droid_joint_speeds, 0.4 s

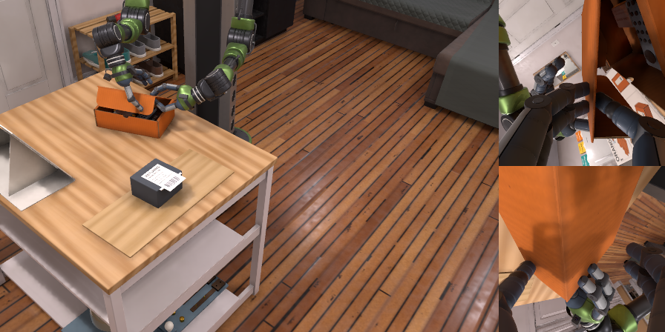R joints -10 33 78 21 -86 -163, 627 -19 149, -37 41 -83, -93 -17 33, 104, tips 0 -63 145, 12 58 147, -12 58 147. L joints 2 15 81 53 -70 -117, 611 18 148, 3 -100 -4, 62 5 -78, 0, tips 0 21 143, 12 2 145, -12 4 144. Torso joints 607. Base. Camera 1998 660 1051, -76 -15 -63, -24 97 6

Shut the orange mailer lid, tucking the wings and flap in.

[-0.02, -0.06, 0.00, -0.05, 0.07, 0.00, 0.29, 0.000, 0.010, 0.002, 0.000, 0.000, 0.000, 0.000, 0.000, 0.000, 0.00, 0.10, -0.19, -0.06, -0.10, 0.17, 1.00, 0.000, 0.000, 0.000, 0.000, 0.000, 0.000, 0.000, 0.000, 0.000, 0.000, 0.000, 0.000, 0.000]
